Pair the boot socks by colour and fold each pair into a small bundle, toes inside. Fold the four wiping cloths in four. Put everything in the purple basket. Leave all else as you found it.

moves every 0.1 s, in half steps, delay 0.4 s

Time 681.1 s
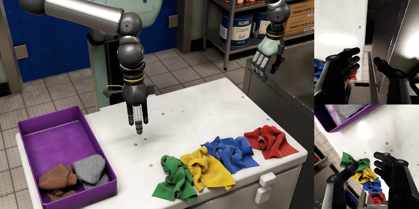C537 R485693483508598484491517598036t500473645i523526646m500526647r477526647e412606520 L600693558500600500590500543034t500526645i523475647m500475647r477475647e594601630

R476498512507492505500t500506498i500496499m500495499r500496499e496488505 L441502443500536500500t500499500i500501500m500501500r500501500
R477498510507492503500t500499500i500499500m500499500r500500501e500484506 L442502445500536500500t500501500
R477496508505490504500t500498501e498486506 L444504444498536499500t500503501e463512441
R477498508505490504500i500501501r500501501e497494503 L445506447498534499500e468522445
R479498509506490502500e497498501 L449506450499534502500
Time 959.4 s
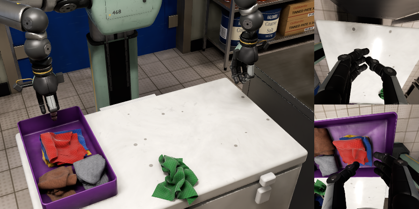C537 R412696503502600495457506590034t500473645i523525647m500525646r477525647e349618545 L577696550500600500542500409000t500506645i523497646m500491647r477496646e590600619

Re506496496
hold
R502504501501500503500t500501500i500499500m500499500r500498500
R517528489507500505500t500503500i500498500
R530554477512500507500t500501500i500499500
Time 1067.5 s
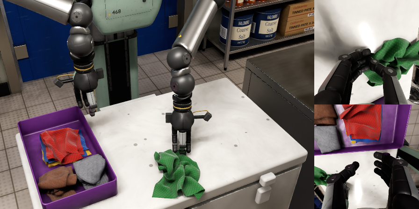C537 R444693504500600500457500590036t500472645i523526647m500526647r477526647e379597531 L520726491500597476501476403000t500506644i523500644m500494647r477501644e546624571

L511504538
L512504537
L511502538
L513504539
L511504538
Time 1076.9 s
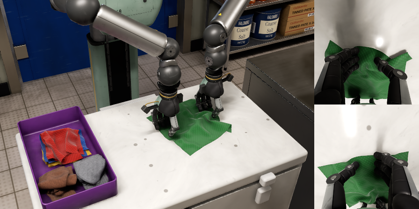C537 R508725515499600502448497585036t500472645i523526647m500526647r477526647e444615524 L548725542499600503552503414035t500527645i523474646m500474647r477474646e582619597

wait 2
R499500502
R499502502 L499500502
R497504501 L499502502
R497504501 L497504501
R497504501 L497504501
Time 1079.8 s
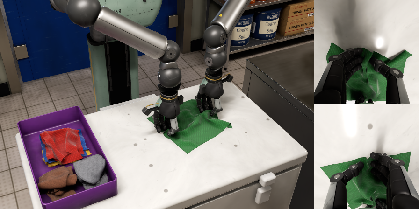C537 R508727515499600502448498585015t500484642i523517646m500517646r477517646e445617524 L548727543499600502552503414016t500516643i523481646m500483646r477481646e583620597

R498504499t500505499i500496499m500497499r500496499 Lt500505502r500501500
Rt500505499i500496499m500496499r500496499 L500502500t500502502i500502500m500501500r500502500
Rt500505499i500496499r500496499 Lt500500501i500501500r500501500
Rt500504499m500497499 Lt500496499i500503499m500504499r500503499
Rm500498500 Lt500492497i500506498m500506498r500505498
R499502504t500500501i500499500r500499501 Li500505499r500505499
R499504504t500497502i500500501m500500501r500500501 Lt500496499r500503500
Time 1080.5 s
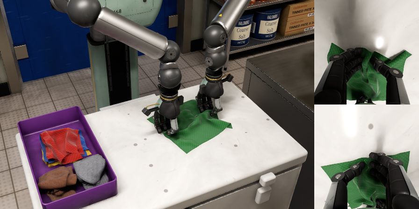C537 R508727514499600502448497585007t500489642i523514646m500514645r477513645e445617524 L548726543499600502552503414016t500516644i523483647m500483647r477483646e583620597

Rt500496502i500501501m500501501r500501501 L499502502t500500501i500501500m500501500
Rt500496502 L499502502t500502502i500500501m500500501r500499501
Rt500496502m500502501 Lt500503502i500499501
Rt500495502r500502501
R497504501t500497502m500501501r500501501 L499504502
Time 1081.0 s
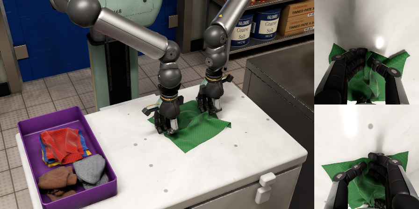C537 R508727515499600502448497585004t500490642i523512645m500512645r477511645e445617524 L548727543499600502552503414004t500510642i523488645m500488645r477487645e583620597

Rt500499501i500499500m500500501r500500501 Lt500503502m500499501
Rt500501500m500499500r500499500 Li500500501m500500501
Rt500504499i500496499m500497499r500497499 Li500499501m500499501
Rt500505498 L499504502t500498500i500502500m500501500r500501500
Rt500504499 Lt500494498i500504499m500504499r500504499
Rm500497500r500498500 L499502502t500493497
Ri500499500 Li500504499m500504499r500504499
R499504502t500503499i500499500 Lt500495498i500503499m500504499
Ri500498500r500498500 L500502500r500502500
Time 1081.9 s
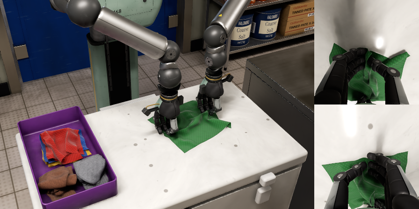C537 R508727515499600502448497585001t500492642i523510645m500511645r477509645e445617524 L548727544499600502552503414004t500510643i523488646m500488646r477487646e583620597

Rm500496500 L500504500
Rt500504499 Lt500495498
Li500501500r500501500
hold
Ri500499500r500499500 Lm500505499
L499502502
R497504501t500505498m500495499
Rr500498499 Lr500501500
hold
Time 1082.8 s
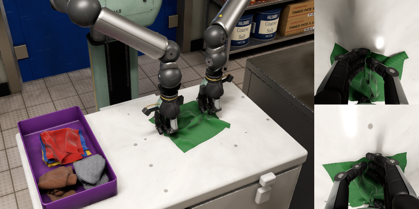C537 R508727515499600503448497585000t500493642i523507645m500511645r477507645e445617524 L548727544499600503552503414000t500507642i523494645m500490646r477492645e583620597

hold
Rr500499500
Lt500494498i500501500
R497502501
R497498501 L499498502
R497494501i500499500 L499492502m500506499
R499488502 L497486501r500501500
R499480502 L497480501i500501500
R497478503r500499500 L497478501t500494498
R497476501 L497476501r500501500
R497476501 L497474501m500507497
R497470501498500499500m500494499 L499470502498500499500t500494497i500502499m500508497r500502499
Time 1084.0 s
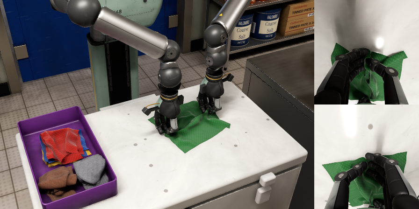C537 R509726514499600503448497585000t500493642i523506645m500511646r477505645e445616524 L548726543499600503552503414000t500506643i523494645m500489647r477493645e583619598

R497464501498502499500 L501464503
R497458501 L501458503
R497454501t500505498i500499500m500494498 L500454500498500499500t500494497i500501500
R496454500498500499500 L500454500
R496454500t500506498 L500454500
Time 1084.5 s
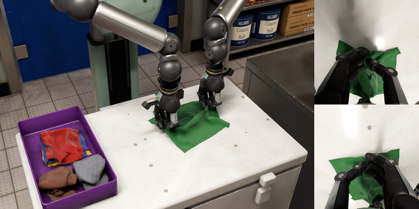C537 R508719515499600502448498585000t500493642i523506645m500511646r477504645e443612524 L548719543499600502552502414000t500506643i523495645m500489647r477494645e584616599

R496456500498502499500r500499500 L503456499499502497500
R496460500 L501458498e492474503
R494462500500502500500m500493498 L500462496500502500500e489470502
R493462497500504500500i500499500 L498464493500504500500e483464500
R490466494500504500500t500506498 L496464488500504500500e480466497
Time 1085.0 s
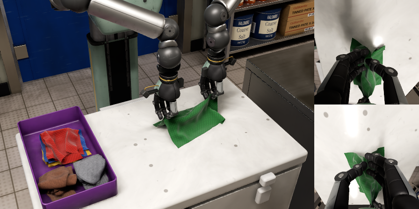C537 R508708514500600501449499586000t500493643i523505645m500511647r477504645e440605525 L549707543499600501552501414000t500506643i523496645m500489647r477495644e584610603

R488468491500504500500r500499500 L494466483500504500500e480476490
R485468488500504500500m500492497 L493468478500504500500e479482488
R484468485500506500500t500507497i500499500 L495468474500504500500
R482468485m500491497r500499500 L494470472500504500500
R480470484500504500500 L491468469498504499500
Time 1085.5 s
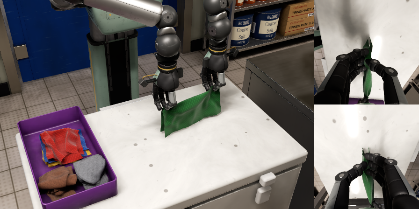C537 R507698513500600500451500587000t500493643i523504645m500511647r477504645e437600527 L549697541500600500549500413000t500506643i523496645m500489647r477495644e581601604

R479472481498504499500 L490470466498506499500
R477472481500506500500e487484506 L490472464
R480478486 L491478473500504500500
R491488495 L495490490
hold
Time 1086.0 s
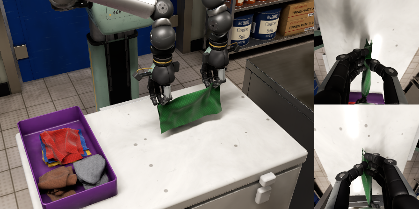C537 R503689509500600500455500589000t500494643i523503645m500512647r477503645e433596527 L548689534500600500546500411000t500506643i523496645m500489647r477495644e575597600

hold
R499500502
hold
L497498501
R497500501
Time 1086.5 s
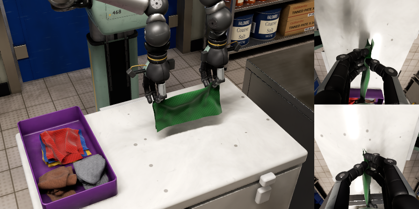C537 R499685506500600500457500590000t500494643i523503645m500512647r477503645e430593528 L546685528500600500543500410000t500506643i523496645m500489647r477495644e570595597

hold
hold
hold
hold
hold
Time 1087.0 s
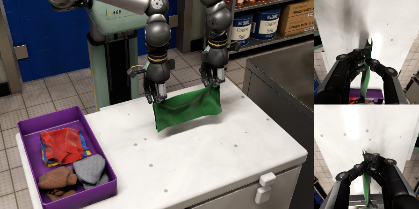C537 R499685506500600500457500590000t500494643i523503645m500512647r477503645e430593528 L546685528500600500543500410000t500506643i523496645m500489647r477495644e570595597

hold
hold
hold
hold
hold
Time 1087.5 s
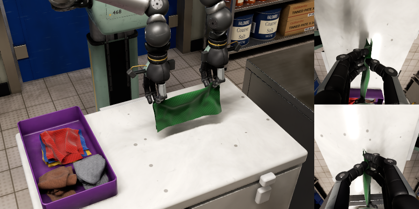C537 R499685506500600500457500590000t500494643i523503645m500512647r477503645e430593528 L547685528500600500543500410000t500506643i523496645m500489647r477495644e570595597

hold
hold
hold
hold
hold
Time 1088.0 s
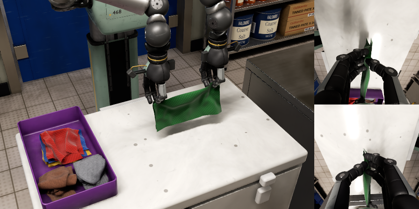C537 R499685506500600500457500590000t500494643i523503645m500512647r477503645e430593528 L547685528500600500543500410000t500506643i523496645m500489647r477495644e570595597

hold
hold
hold
hold
R499512504498500499500 L499514504
R499526504496500499500 L499528504499500497500
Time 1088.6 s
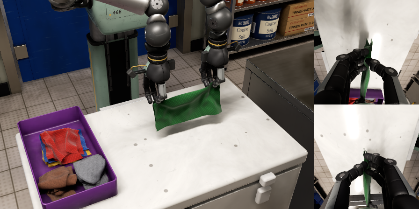C537 R499685506500600500457500590000t500494643i523503645m500512647r477503645e430593528 L547685528500600500543500410000t500506643i523496645m500489647r477495644e570595597

R499530504494500498500 L499532504
R497528503r500499500 L497530503496500499500
R496526505497500497500 L496528505496500499500
R497524507495500496500 L496526509496500499500
R495522513494500498500 L495522513495500496500
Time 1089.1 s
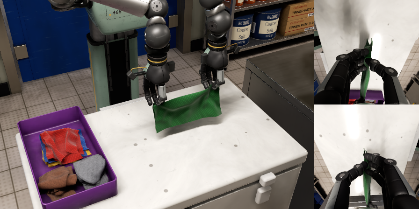C537 R499689506500600499457501590000t500494643i523503645m500512647r477503645e430595527 L547689528501600499543499410000t500506643i523496645m500489647r477495644e571598596

R491522518494500498500i500499500 L491520518493500497500
R489520524493500497500 L489520524493500497500
R487518527493500495500 L487520527493500497500
R487518527493500495500 L487518527493500497500
R485520527494500498500t500507497 L487518527494500498500
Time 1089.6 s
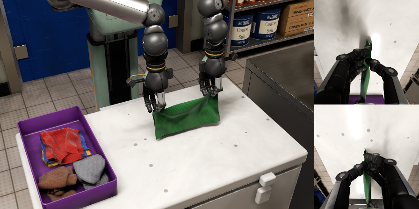C537 R499696507502600495457505590000t500494643i523503645m500512647r477502645e428598525 L546696529502600496543496410000t500506643i523496645m500489647r477495644e574600596

R487518523494500498500 L489518524495500496500
R489520524493500497500m500490497 L489520524493500495500
R489518524493500497500 L489518524493500497500
R488518525493500497500 L488518525493500497500e505502504
R488520525495500496500 L488518525493500497500
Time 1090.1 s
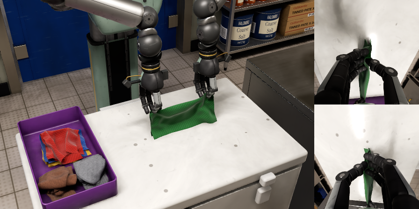C537 R496701513505599489458512590000t500494643i523502645m500512647r477502645e424600524 L543701536505599490543489410000t500506643i523496645m500489647r477495644e578603600

R486520525495500496500e501504498 L488518525494500498500
R487520523493500497500 L489520524494500498500
R489520524491500496500 L489522524493500495500
R489522524493500497500 L489522524491500495500
R489520522493500497500 L489520522491502496500
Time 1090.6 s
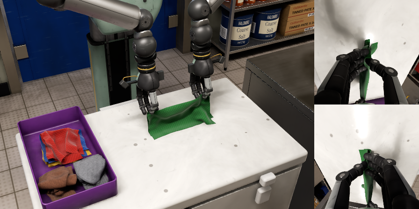C537 R493708520509598483458519589000t500494644i523502645m500511648r477502645e422602522 L540707542508598483542481411000t500506643i523496645m500489647r477495644e580604601

R489520522491500495500 L489520522493502497500
R489522524491500495500 L489520524493500497500
R489522524493500497500 L489520524493500495500
R489520524493500497500 L489520524491500495500
R487518523493500497500 L489520524491500496500
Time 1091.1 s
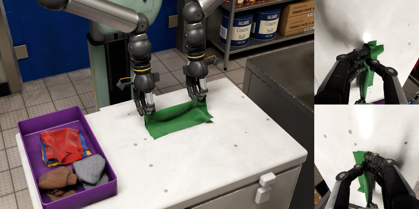C537 R491713525511596476459527587000t500494644i523502645m500511648r477502645e424603522 L537713547511597477541474413000t500506643i523496645m500489647r477495644e581607600

R487518523493500497500 L488518525493500497500
R488516525493500497500 L488516525494500498500
R487516527493500497500 L486516525494500498500
R487516527493500495500 L485516527493500497500
R489514524495500496500 L488514525493500495500
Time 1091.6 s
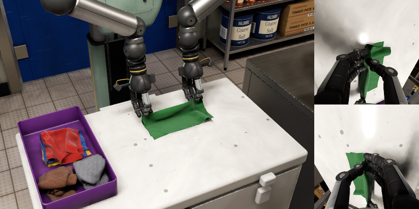C537 R488719530515594469460534585000t500494644i523502645m500511648r477502645e428607521 L535719553515594469540466415000t500506643i523496645m500489647r477495644e580610598

R490508515 L492508516
hold
R499500502
hold
hold
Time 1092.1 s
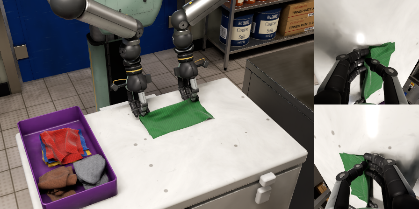C537 R485723537518591463461541583000t500494644i523502645m500511648r477502645e434610522 L532723559518592464539460417000t500506643i523496645m500489647r477495644e577614593

hold
hold
R499496502
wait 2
R499500502
hold
Rt500506497i500501500m500492497r500501500 Lt500496498i500499500m500507498r500499501
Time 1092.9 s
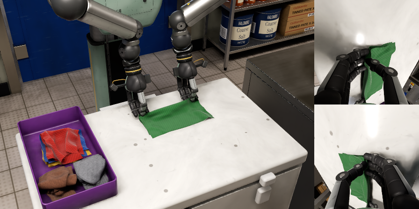C537 R485724537518591463461541583000t500494644i523502645m500511648r477502645e435610522 L532724560518592464539460417000t500506643i523496645m500489647r477495644e576614592

R499498504501500503500t500498499i500507501m500498498r500507501 L499498504501500503500t500503500i500493501m500501499r500494502
R499498504503500503500t500489501i500514502m500505499r500514502 L499498504503500503500t500512502i500487502m500495500r500488502
R499498504503500503500t500486501i500515501m500508499r500516501 L499498504504500501500t500514502i500486502m500492500r500487502
R499498504504500501500t500487502i500511501r500512501 L499498504504500501500t500513502m500492500
R499498504504500501500t500492501 L496498505504500501500r500495500
R496500505506500502500t500498500i500501500m500501500r500501500 L496500505505500504500t500502500i500499500m500500499r500499500
R495500507507500505500t500498500i500502500m500502500r500502500 L495500507507500505500t500502500i500498500m500499500r500498500
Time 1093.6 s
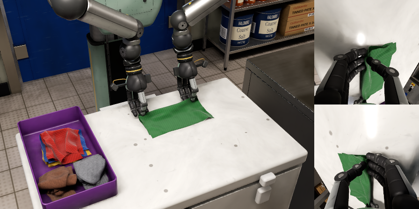C537 R485724538516592465460539583010t500487644i523513646m500514646r477513646e435610522 L532724560517592466540462417010t500513644i523486646m500485647r477486646e577614593

R496500509507500505500e494496500 L496498509507500503500i500499500m500499500e504494506
R496498511507500503500e494494500 L496498511507500503500e502494505
R492498514509500504500t500497500i500503500m500503500r500503500 L493500512507500503500t500503500i500498500m500497500r500498500e505498504
R492498514509500504500t500496500i500504500m500503500r500503500 L492498514507500503500t500504500i500497500m500496500r500497500e503500503
R492498516507500503500 L492496516509500504500e504498506
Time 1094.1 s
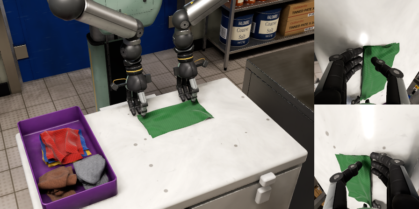C537 R484724539513594470459533585022t500479645i523519646m500520646r477519647e433610521 L531724561514595471541467415022t500521645i523480647m500481647r477481647e579613595

R491494518507500505500t500498500 L491494518509500505500e505496508
R490492520507500505500t500497500i500503500m500503500r500503500 L491492518507500505500t500502500i500498500m500498500r500498500
R492488516506500502500t500494500i500506500m500506500r500506500 L494490517506500502500t500505500i500495500m500495500r500495500
R494480510504500501500t500493500i500507500m500507500r500508500 L493482512504500501500t500507500i500492500m500493500r500492500
R495466507t500494500r500506500 L495466507502500501500
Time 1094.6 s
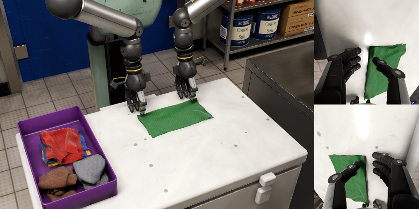C537 R482724543510597477458525587029t500476645i523523646m500523647r477523647e431609521 L529724565510597478542476412030t500524645i523478647m500477647r477478647e580612596

R498458506502504501500t500498500i500501500m500501500r500501500 L498456506502500501500t500501500i500499500m500499500r500499500
R499458504503508499500t500497500i500503500m500503500r500502500 L500456504t500502500i500498500m500498500r500498500
R499460497503514499500t500496500i500503500m500504500r500503500 L513458501502500501500t500505500i500495500m500495500r500495500
R498464489505524498500 L529460498504500501500t500509500i500491500m500491500r500491500
R499466480507530498500i500502500m500502500 L546462496506500502500
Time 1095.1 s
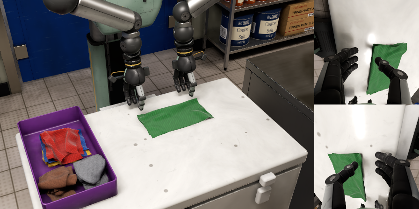C537 R481718545509598480458522588042t500469645i523530646m500529647r477530647e429606522 L528718568509598481542479412042t500530645i523471647m500471647r477471647e580609598

R499468476507530498500 L560464495506500502500
R497470473506530496500 L566466495506500502500
R498474471506530496500e470490501 L568468496504500501500e528492562
R496480473507530498500 L563470497504500501500t500503500i500498500m500498500r500498500
R497484475506530500500 L557472496506500502500t500506500i500494500m500494500r500494500
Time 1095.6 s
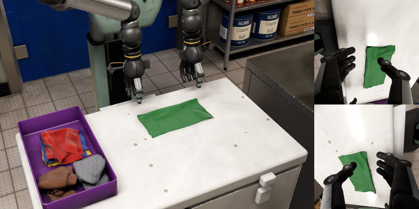C537 R481708541506598484480517596049t500466645i523532646m500533647r477532647e420600523 L537706567507599484542483411057t500538645i523463647m500463647r477463647e588603613

R497486475506530500500 L550478498507500503500t500509500i500491500m500491500r500491500
R497486475506530500500 L548480497507498503500t500509500i500491500m500491500r500491500
R496488477508530501500 L546480498508498501500
R495490479508530501500 L543480499506500502500
R496492477508530501500 L543482499506500502500
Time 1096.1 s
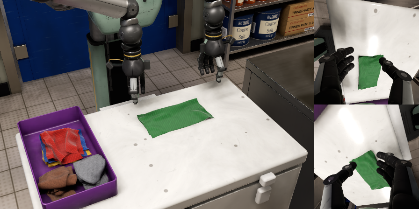C537 R480703535505599488505512599049t500466645i523533646m500533647r477533647e415598523 L553700566504599489542488410065t500542645i523459647m500459647r477459647e593602625

R496492477506530502500 L543484499507500503500
R495494479506530502500 L540486501507500503500
R495496479508530501500e496504499 L540490501507500503500e496494500
R496496483506522500500 L529492503506500500500
R497496492 L512494502
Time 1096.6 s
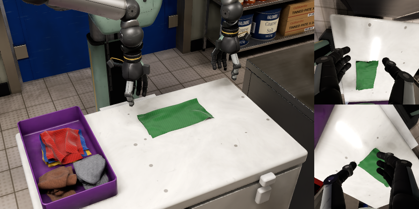C537 R480700528501600495535504594049t500466645i523533646m500533647r477533647e411600523 L566695565501600496543496410079t500549645i523452647m500452647r477452647e595602632

R498498499500502500500
L497498501500500500500
hold
hold
R530508512500514500500
